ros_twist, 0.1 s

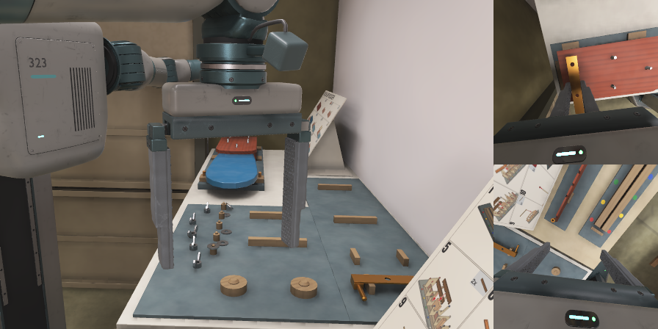R 591 -238 177, 0 0 -100, -72 -70 0, 128. L 84 939 98, 0 -1 -100, 35 -94 1, 24. Base. Camera 751 -597 360, -36 90 -24, 93 38 2

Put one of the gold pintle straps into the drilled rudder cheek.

right_twist: {linear: {x: 0.000, y: 0.000, z: 0.000}, angular: {x: 0.00, y: 0.00, z: 0.00}}
right_gripper: {position: 0.128}
left_twist: {linear: {x: 0.002, y: -0.005, z: -0.040}, angular: {x: 0.00, y: 0.00, z: 0.00}}
left_gripper: {position: 0.000}
cmd_vel: {linear: {x: 0.000, y: 0.000}, angular: {z: 0.00}}
